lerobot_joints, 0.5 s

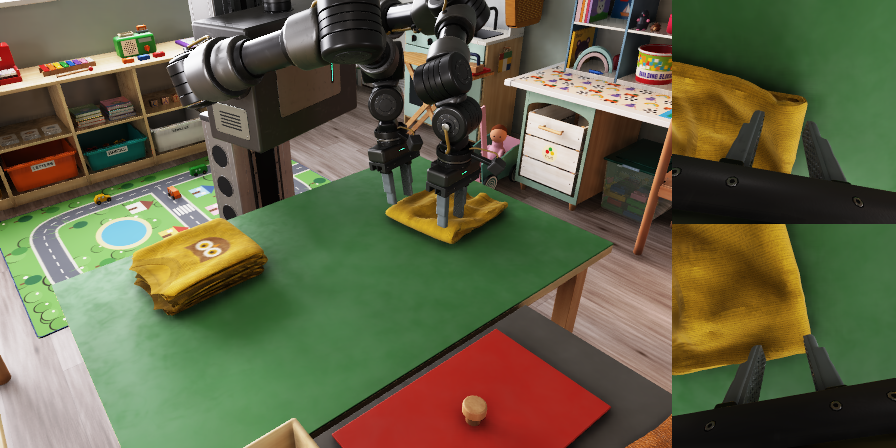R joints 111 -3 -111 123 -67 -2 41, 402 -27 55, 18 -1 -98, -14 -99 -1, 42. L joints 107 -12 -119 73 -64 25 -11, 539 -47 55, 0 1 -100, -14 -99 -1, 42. Torso joints 588. Base. Camera 980 -910 626, -56 64 -52, 77 63 -5
{"right_j1.pos": 110.8, "right_j2.pos": -2.7, "right_j3.pos": -111.2, "right_j4.pos": 122.8, "right_j5.pos": -67.0, "right_j6.pos": -2.3, "right_j7.pos": 40.9, "right_grip.pos": 38, "left_j1.pos": 106.9, "left_j2.pos": -12.5, "left_j3.pos": -118.7, "left_j4.pos": 72.7, "left_j5.pos": -63.8, "left_j6.pos": 25.0, "left_j7.pos": -11.2, "left_grip.pos": 38, "t1.pos": 588.2, "forward.pos": 0.0, "left.pos": 0.0, "turn_left.pos": 0.0}

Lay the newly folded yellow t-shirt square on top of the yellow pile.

{"right_j1.pos": 109.6, "right_j2.pos": -3.2, "right_j3.pos": -112.2, "right_j4.pos": 122.3, "right_j5.pos": -67.1, "right_j6.pos": -3.4, "right_j7.pos": 40.8, "right_grip.pos": 38, "left_j1.pos": 105.8, "left_j2.pos": -12.3, "left_j3.pos": -119.1, "left_j4.pos": 72.9, "left_j5.pos": -63.3, "left_j6.pos": 23.9, "left_j7.pos": -11.2, "left_grip.pos": 38, "t1.pos": 588.2, "forward.pos": 0.0, "left.pos": 0.0, "turn_left.pos": 0.0}
